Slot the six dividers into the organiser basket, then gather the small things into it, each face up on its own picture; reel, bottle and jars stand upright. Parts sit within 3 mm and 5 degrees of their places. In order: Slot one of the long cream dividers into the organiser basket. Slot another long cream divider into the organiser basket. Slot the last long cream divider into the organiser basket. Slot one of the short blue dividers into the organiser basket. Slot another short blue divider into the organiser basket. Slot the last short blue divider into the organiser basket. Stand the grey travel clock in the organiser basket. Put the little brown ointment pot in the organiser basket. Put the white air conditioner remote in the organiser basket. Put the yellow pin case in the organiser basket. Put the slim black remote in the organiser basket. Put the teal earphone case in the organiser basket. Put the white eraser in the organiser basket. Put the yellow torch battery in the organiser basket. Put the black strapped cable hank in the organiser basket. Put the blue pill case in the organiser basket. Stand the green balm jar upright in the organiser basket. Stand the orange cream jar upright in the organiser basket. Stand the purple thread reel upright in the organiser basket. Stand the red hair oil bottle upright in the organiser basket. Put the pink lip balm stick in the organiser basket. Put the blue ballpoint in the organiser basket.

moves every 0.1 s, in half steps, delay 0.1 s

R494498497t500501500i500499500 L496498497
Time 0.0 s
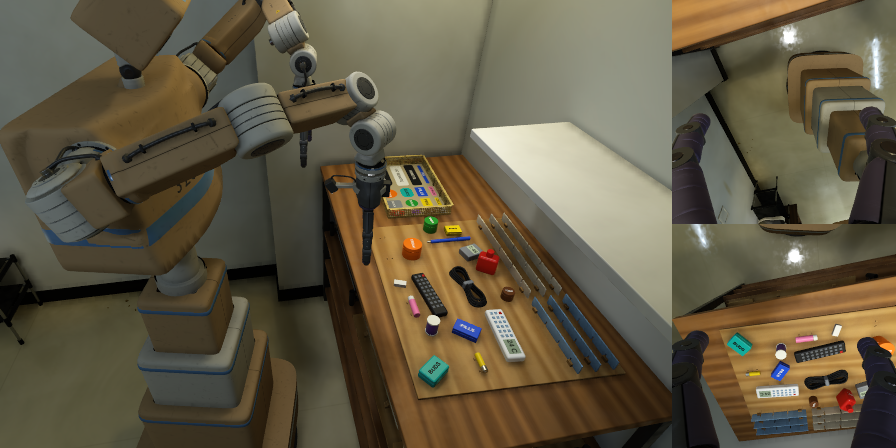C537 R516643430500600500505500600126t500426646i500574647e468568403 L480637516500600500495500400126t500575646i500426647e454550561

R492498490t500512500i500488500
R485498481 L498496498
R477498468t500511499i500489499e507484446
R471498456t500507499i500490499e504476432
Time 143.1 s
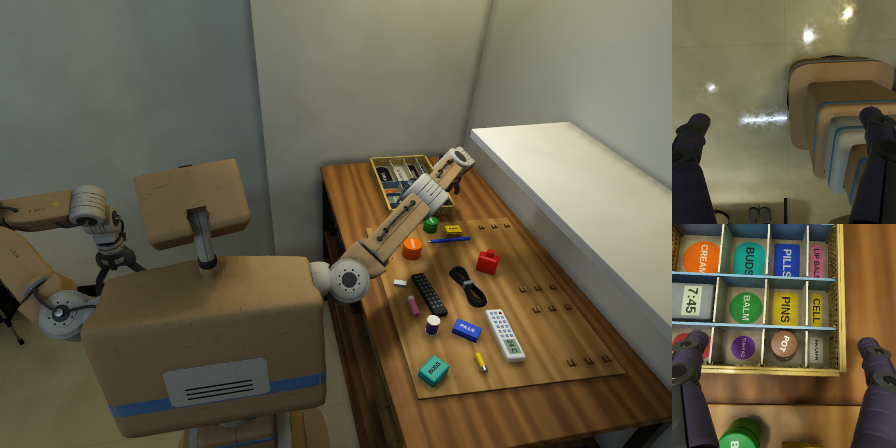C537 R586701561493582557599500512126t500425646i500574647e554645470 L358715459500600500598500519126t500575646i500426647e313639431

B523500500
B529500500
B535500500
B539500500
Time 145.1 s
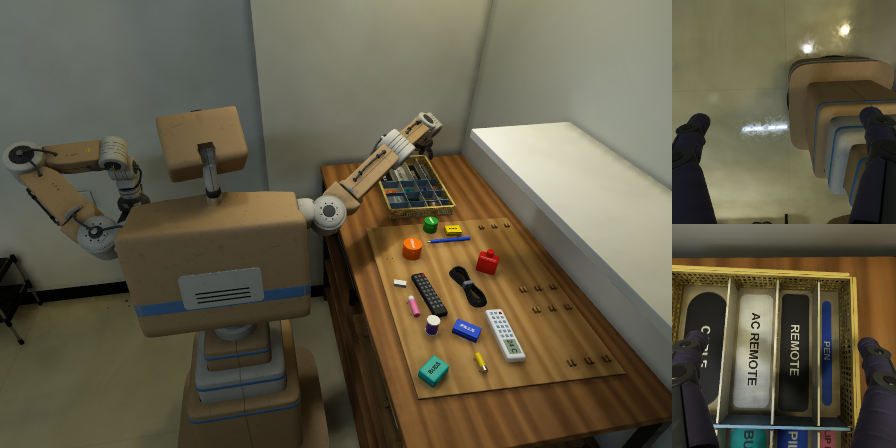C537 R574701622493582556599500512126t500425646i500574647e542645531 L347715520500600500598500519126t500575646i500426647e302639493

R499496494
R504496476495506503500
R512494453489514506500
R521492428482522509500
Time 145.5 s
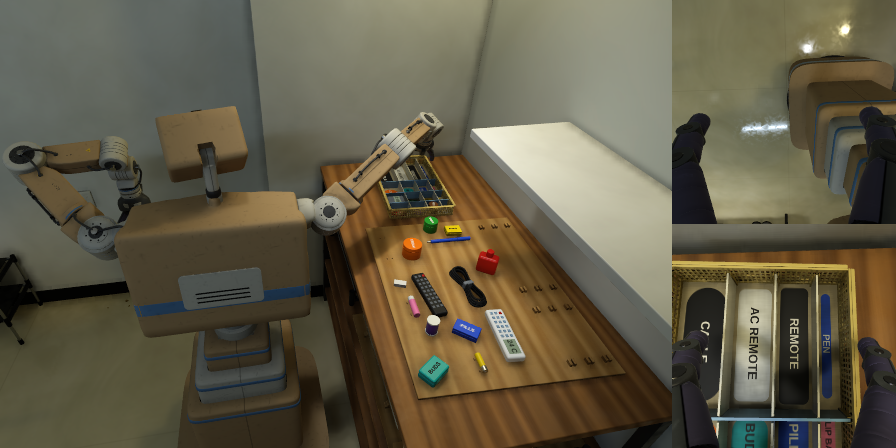C537 R576701619494584554600502509126t500425646i500574647e543644530 L347715520500600500598500519126t500575646i500426647e302639493

R528490407476528512500
R533492390471532513500
R536492385470532511500
R537494381468534509500
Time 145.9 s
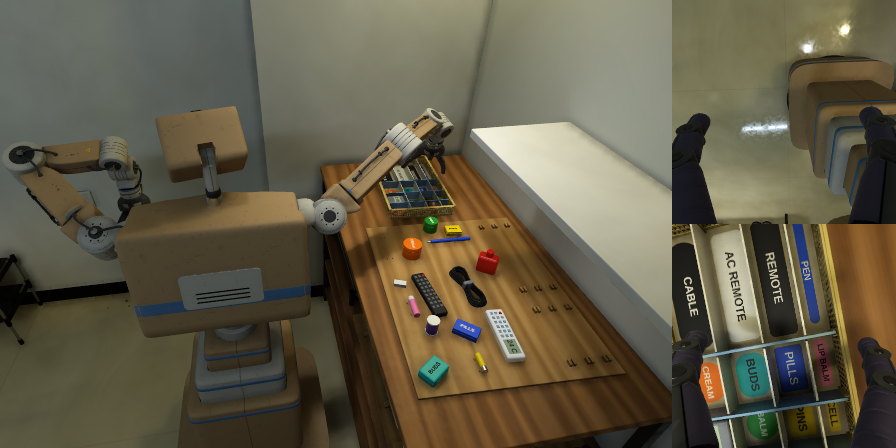C537 R583700599496592540599510487126t500425646i500574647e545636523 L347715520500600500598500519126t500575646i500426647e302639493

R537496379466536508500
R539496379466534506500
R536498387469532503500e498498500
R533502394471532501500
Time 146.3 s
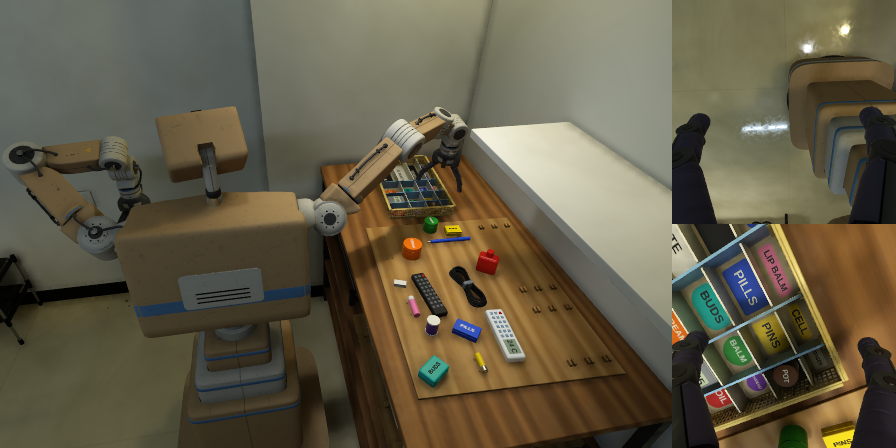C537 R593700573499598518591509460126t500425646i500574647e545631518 L347715520500600500598500519126t500575646i500426647e302639493

R529504406476530500500
R523508425480522499500
R516512444484516499500
R510516463488512498500
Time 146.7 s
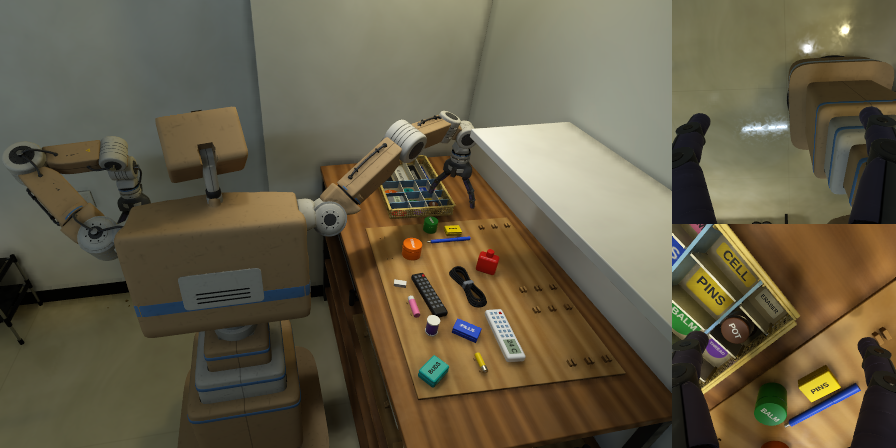C537 R599702554501600503581501442126t500425646i500574647e546631516 L347715520500600500598500519126t500575646i500426647e302639493

R504518478
R500510490
hold
hold
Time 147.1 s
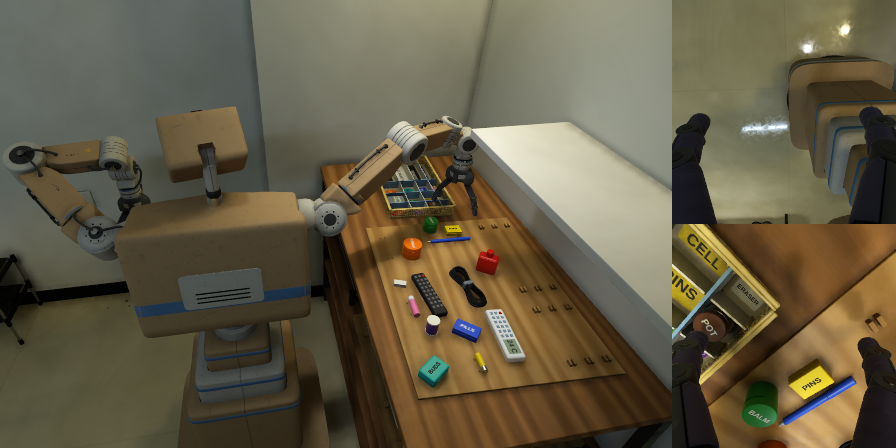C537 R600706551502600499579498439126t500425646i500574647e547632516 L347715520500600500598500519126t500575646i500426647e302639493

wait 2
R500496500
hold
R498498500500502500500
hold
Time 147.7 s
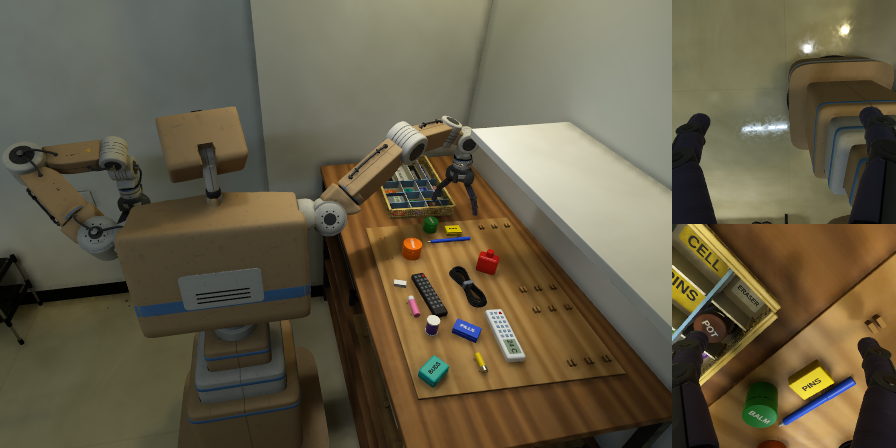C537 R600706551502600499579498439126t500425646i500574647e547632516 L347715520500600500598500519126t500575646i500426647e302639493

R498496498500500500500
hold
R499502496
R499510496
R499516496
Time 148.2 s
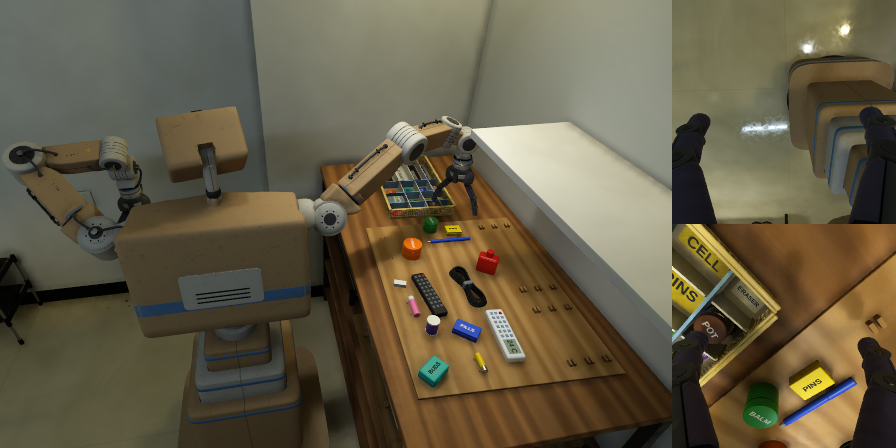C537 R600706551501600498579498439126t500425646i500574647e547633517 L347715520500600500598500519126t500575646i500426647e302639493

R499516496
R499510496
R499502494
R500498490
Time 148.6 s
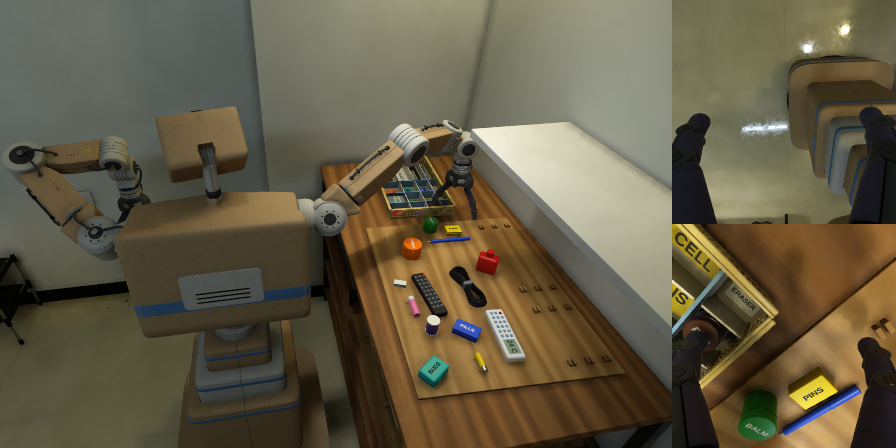C537 R601710551501600499579498439126t500425646i500574647e548634516 L347715520500600500598500519126t500575646i500426647e302639493

R502498490
R501496492t500501501
R501490494t500502501
R499482496
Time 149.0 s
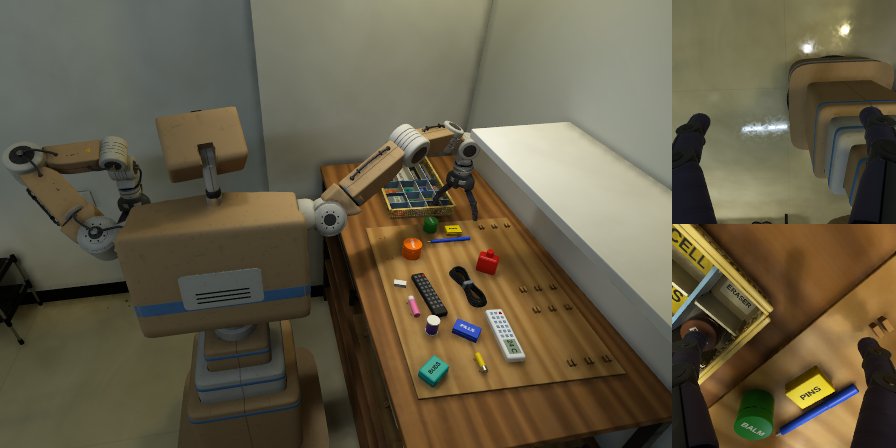C537 R601710549501600499579498439126t500424645i500574647e549634515 L347715520500600500598500519126t500575646i500426647e302639493

R498474498
R498476498
R498486498t500499500
hold
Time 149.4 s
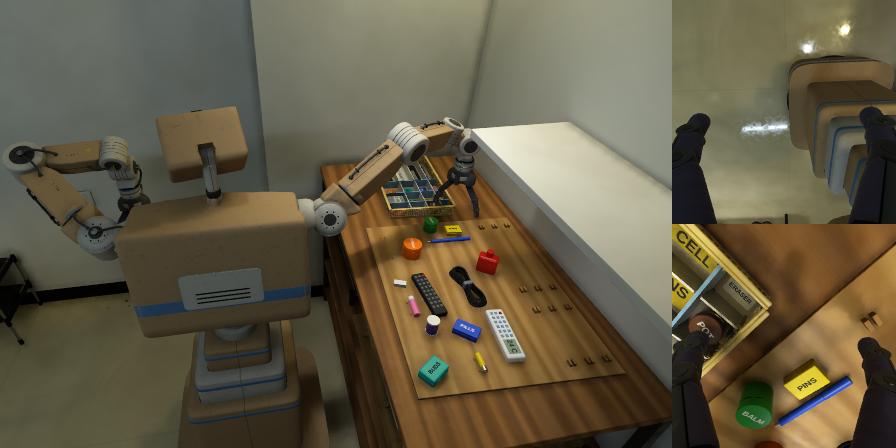C537 R601706549501600499579498439126t500426646i500574647e548632515 L347715520500600500598500519126t500575646i500426647e302639493

hold
R492482499500502498500t500506500i500494500
R486470502503504496500t500512500i500488500
R475472506503510494500
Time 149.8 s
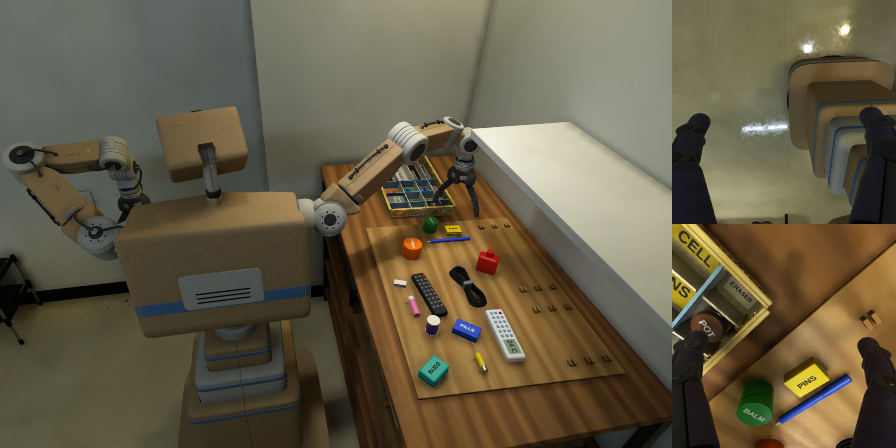C537 R601705549502600499579498438126t500426646i500573647e547631515 L347715520500600500598500519126t500575646i500426647e302639493

R464482508503516494500t500509499i500490499
R452488510506522491500t500507499i500490499e496472467
R442490508508526489500t500506500i500489500e500472453
R437486499506524491500t500506500i500488500
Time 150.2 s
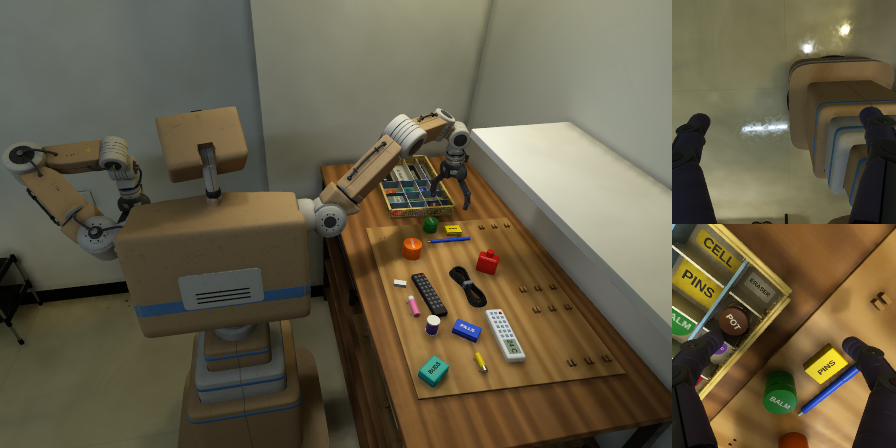C537 R594701551507600501571496429102t500440646i500558647e545625510 L347715520500600500598500519126t500575646i500426647e302639493

R441480492503520494500t500506500i500488500
R446480486505516495500t500507500i500495500
R448484483509512495500t500508500i500495500
R448492483515508495500t500508500i500497500e516502432
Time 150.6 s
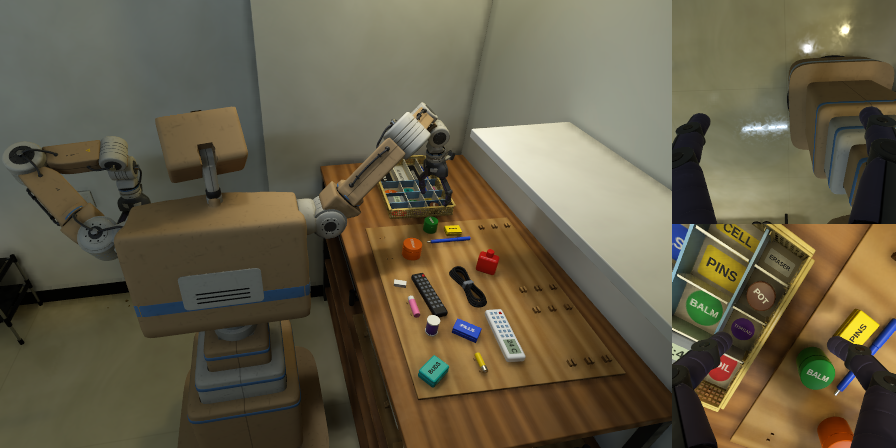C537 R581698550514599504558495419081t500448646i500545647e544619498 L347715520500600500598500519126t500575646i500426647e302639494

R449498487520508491500t500498500i500496500e527518426
R453504490522508490500t500506500i500483498e526524433
R459506493522506492500t500502500i500499500
R468506494517504493500t500504500
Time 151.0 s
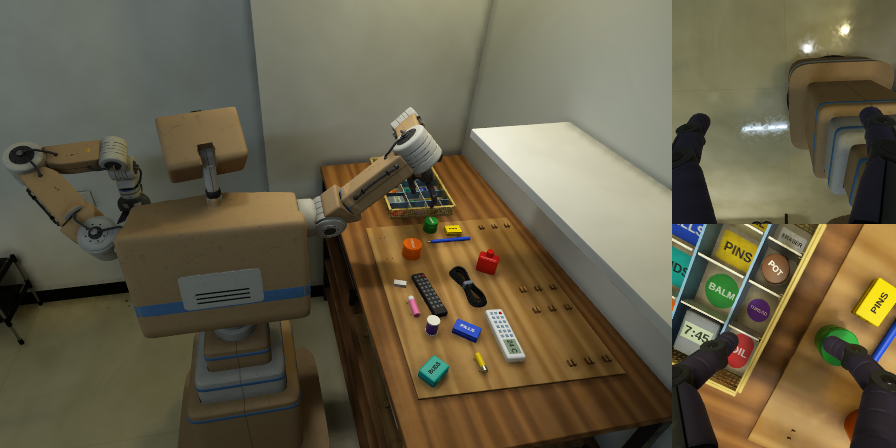C537 R571698548521596517553504415071t500452646i500540646e549621482 L347715520500600500598500519126t500575646i500426647e302639494

R474504496513504494500t500502500
R486500498509502497500i500504500
R494498497t500501500
hold
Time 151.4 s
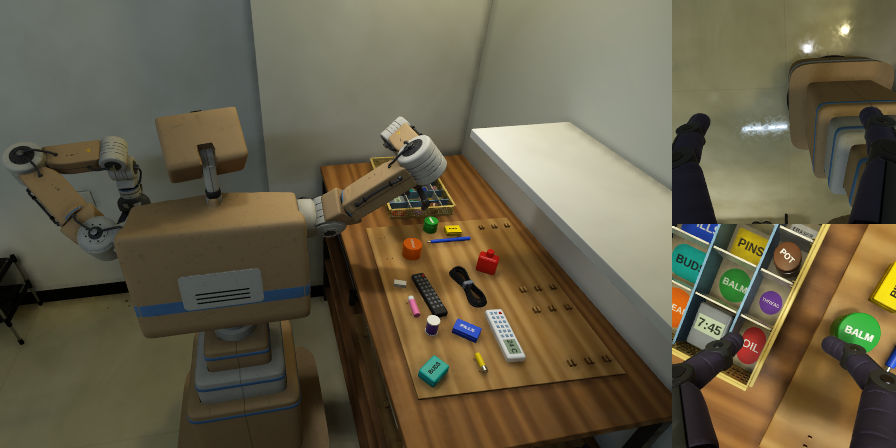C537 R566699548526593527551511415068t500457646i500541647e551624476 L347715520500600500598500519126t500575646i500426647e302639494

hold
B500500499
B498500491
B493499477
B488498461
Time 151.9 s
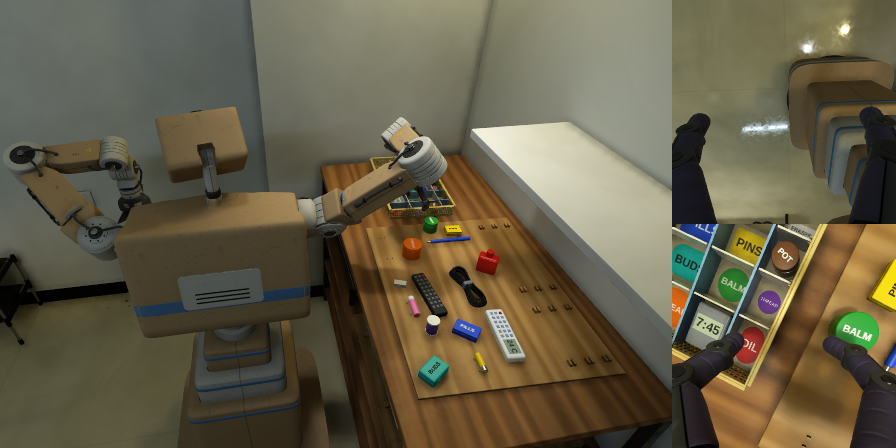C537 R567699546526593527550511414069t500457646i500542646e551624474 L347715521500600500598500518126t500575646i500426647e302639495

B484497448
B482497438
B481498434
B480498434
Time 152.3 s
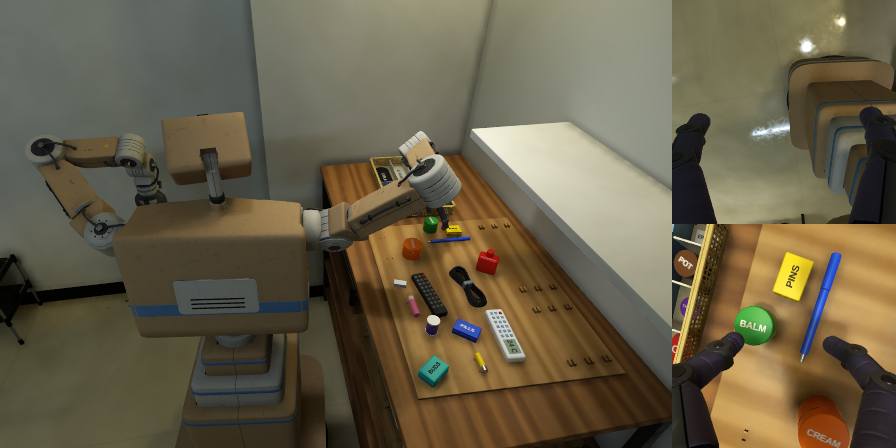C537 R581699517529593523537511408069t500457646i500542646e554624448 L360715526500600500600500503126t500575646i500426647e311639507

B481498439
B484498448
B488498460
B493498476
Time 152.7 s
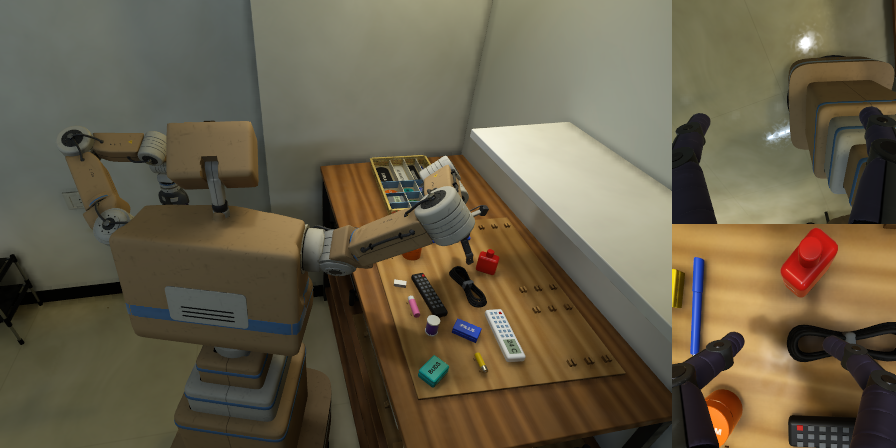C537 R591699481533593517519511403069t500457646i500542646e552624418 L376715529500600500599500484126t500575646i500426647e324639519

hold
hold
hold
hold
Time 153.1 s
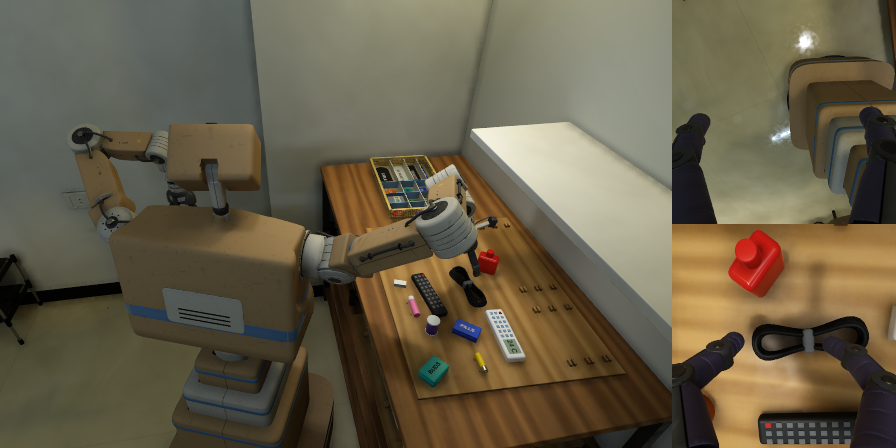C537 R593699472534593516515511402069t500457646i500542646e551624411 L380715530500600500598500480126t500575646i500426647e328639522

hold
hold
hold
R498494498 L498494498
R498482498e502486500 L498482498e500484498
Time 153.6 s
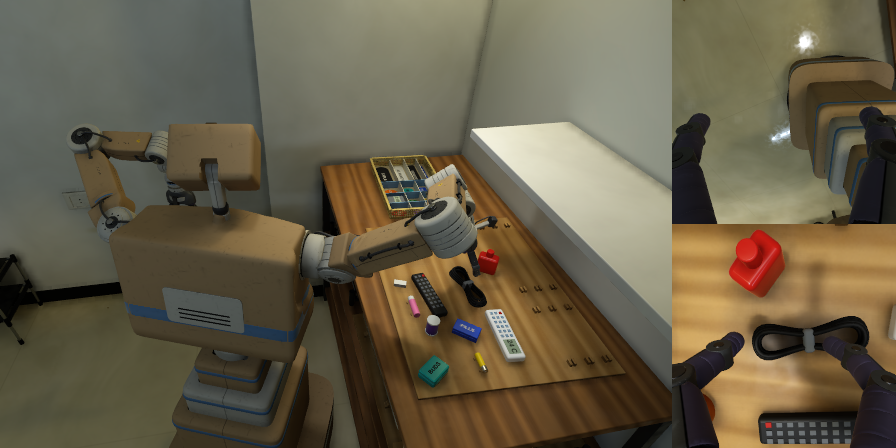C537 R593699473534593515515511402069t500457646i500542646e551624411 L379715530500600500598500480126t500575646i500426647e328639522

R498464498e504470501 L498466498e501468496
R498452498e504460501 L498454498e501458494
R498448498e502458502 L498448498e501456494
R498454500e502460502 L498454500e503460496
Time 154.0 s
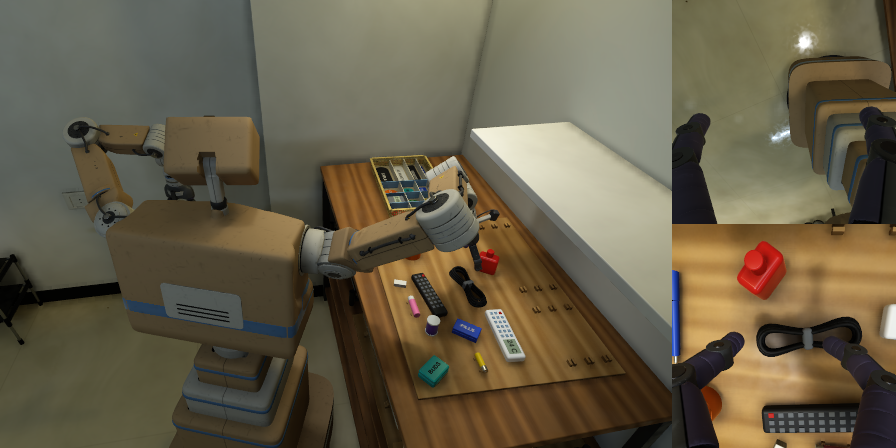C537 R593692472534593516515511402069t500457646i500542646e551618411 L379708530500600500598500480126t500575646i500426647e327632521

R498458500e504462501 L498462500e502462498
R498460500e506462501 L498464500e502464498
R498466500e508464501 L498468498e502464500
Re510478504 L498484498e502480502
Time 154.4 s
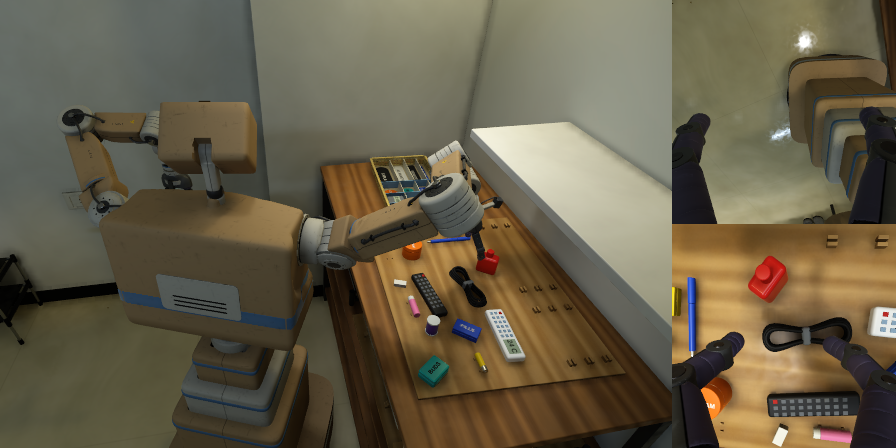C537 R593683473534593516515511402069t500457646i500542646e552610411 L379699530500600500598500480126t500575646i500426647e328624520

hold
hold
R498494498
hold
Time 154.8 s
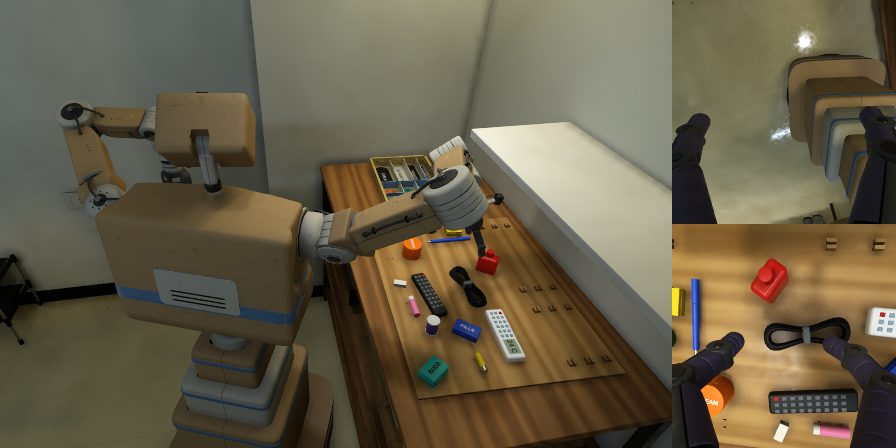C537 R593682473534593515515511402069t500457646i500542646e553607411 L379698530500600500598500480126t500575646i500426647e328621520

hold
R491498492502502500500
R480498484506504501500
R478500476512506500500
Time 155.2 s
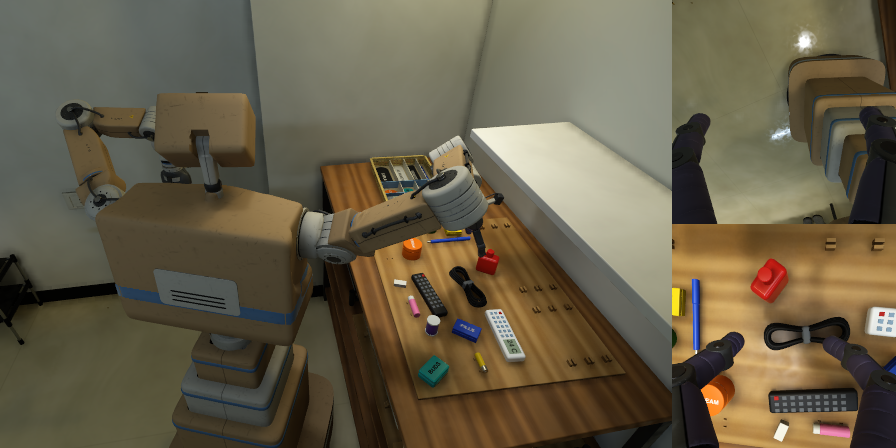C537 R592682472534593516514511402069t500457646i500542646e553607410 L379698530500600500598500480126t500575646i500426647e328621520

R480504472516512501500
R489508470520520503500
R501510472523526506500
R515514474531534507500
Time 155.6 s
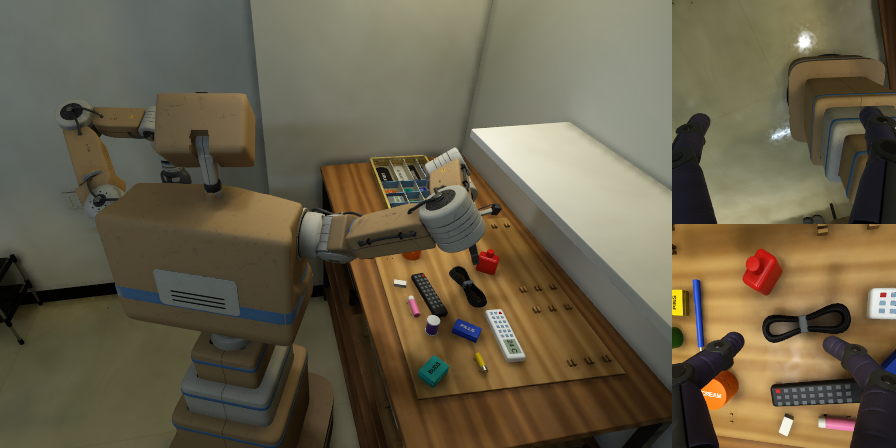C537 R589683467534591523505523403069t500457646i500542646e550612399 L379697530500600500598500480126t500575646i500426647e328621520

R526518476535538508500
R535518476535538510500
R538520470536538514500
R535522459535534520500
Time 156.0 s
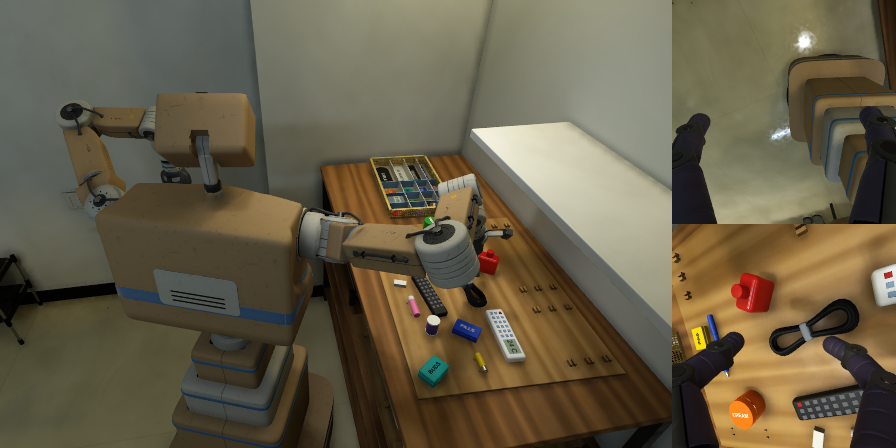C537 R593687463536587535481543412069t500457646i500542646e547622388 L379697530500600500598500480126t500575646i500426647e328621520

R532522447534530526500
R528522432533530534500
R521522427528526539500
R515520424521524542500
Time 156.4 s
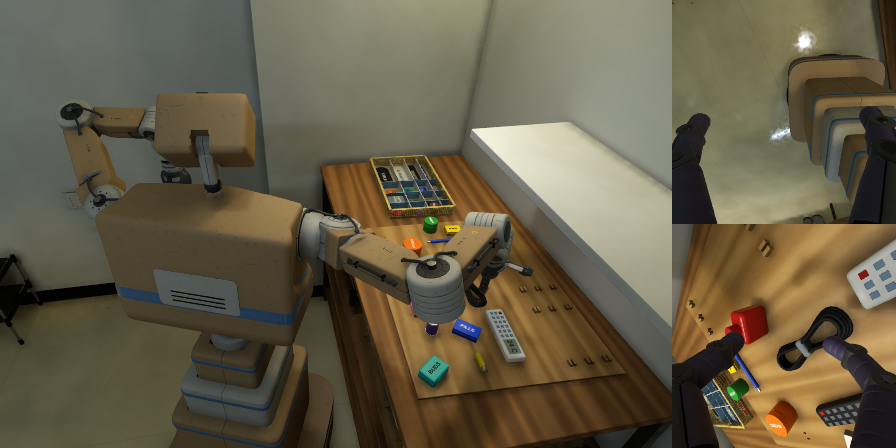C537 R602693451529582550447557437069t500457646i500542646e542633379 L379697530500600500598500480126t500575646i500426647e328621520

R511518425517524544500
R506518428515524543500
R504516432511526541500
R503516436509528540500
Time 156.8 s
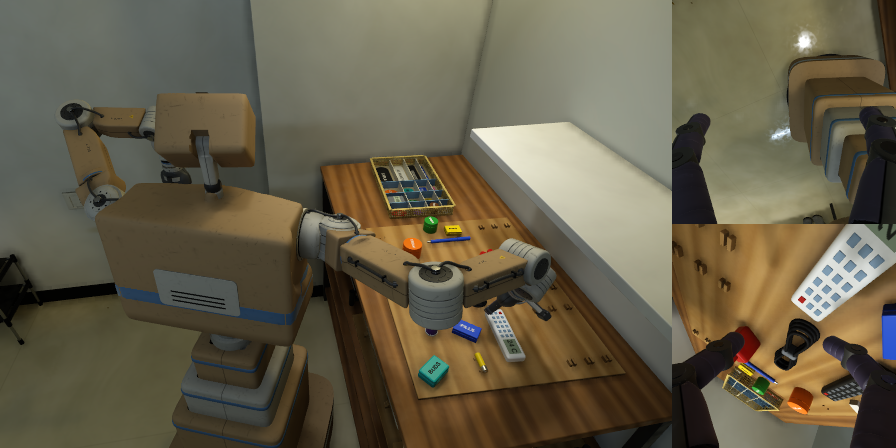C537 R605698435511581558420542457069t500457646i500542646e543635379 L379697530500600500598500480126t500575646i500426647e328621520

R503516438509528542500
R502516443508528538500
R503518450506526534500
R501516458503522527500
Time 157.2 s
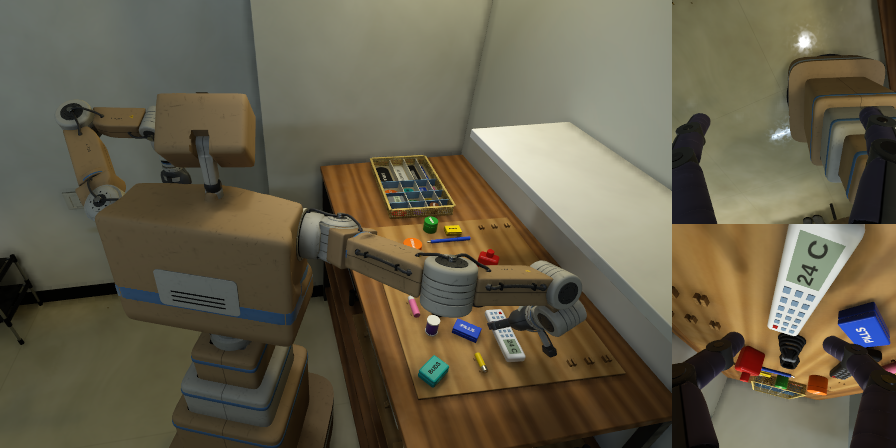C537 R606702423500579562405520475069t500457646i500542646e549634385 L379697530500600500598500480126t500575646i500426647e328621520

R502516468502518521500
R499516482502510513500
R497518491501504506500
R499510496
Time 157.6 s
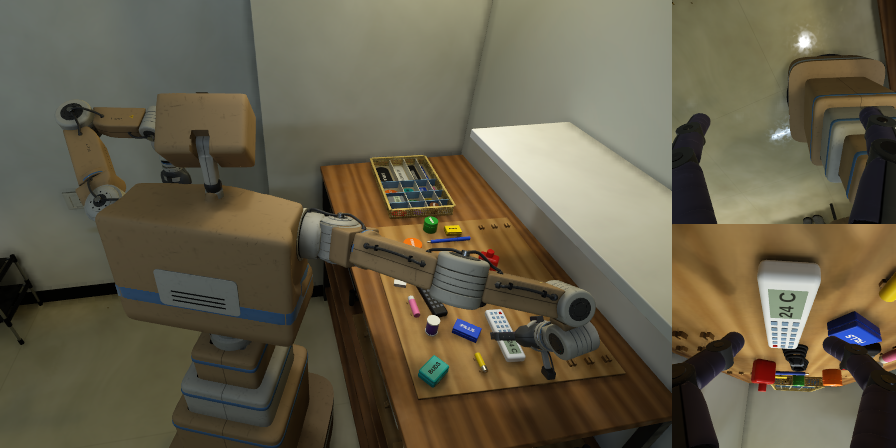C537 R607707415495576565400501491069t500457646i500542646e555637390 L379697530500600500598500480126t500575646i500426647e328621520

R498502498
hold
hold
R498510502t500503500i500496500
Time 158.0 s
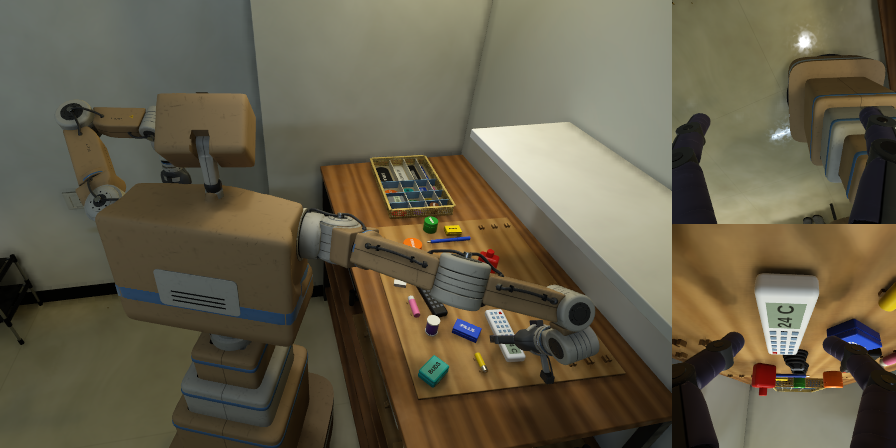C537 R607708415494576565400500492069t500457646i500542646e556638390 L379697530500600500598500480126t500575646i500426647e328621520

R497524504t500505500i500495500
R497524504i500495500
R498514500t500505500i500495500
R496504499t500505500i500495500
